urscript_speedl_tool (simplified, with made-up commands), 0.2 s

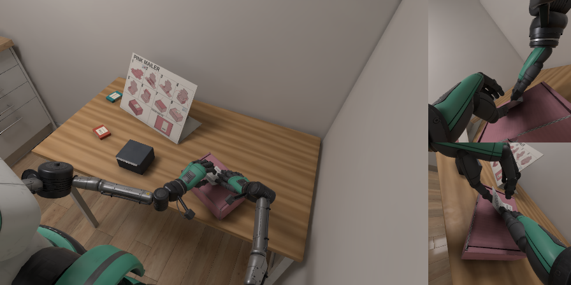R 113 874 506, -15 99 0, -37 -5 93, 29, tips 56 104 74, 26 142 100, 5 154 101, -18 145 98, -40 123 85. L 34 800 551, 50 70 51, -48 71 -51, 26, tips 15 -23 124, 21 -63 126, 4 -64 125, -12 -65 122, -28 -64 109. Base. Camera 937, 5 74 67, 100 -6 0

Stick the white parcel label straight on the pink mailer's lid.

right: speedl(in_tool([0.000, 0.000, 0.000, 0.00, 0.00, 0.00]), a=5)
right: rq_move(218)
right: set_thumb([0.000, 0.000, 0.000])
right: set_index([0.005, 0.004, -0.008])
right: set_middle([0.000, -0.007, 0.006])
right: set_ring([0.000, 0.000, 0.000])
right: set_little([0.000, 0.000, 0.000])
left: speedl(in_tool([0.000, 0.000, 0.000, 0.00, 0.00, 0.00]), a=5)
left: rq_move(183)
left: set_thumb([0.000, 0.000, 0.000])
left: set_index([0.000, 0.000, 0.000])
left: set_middle([0.000, 0.000, 0.000])
left: set_ring([0.000, 0.000, 0.000])
left: set_little([0.000, -0.008, 0.000])
set_base([0.000, 0.000, 0.00])
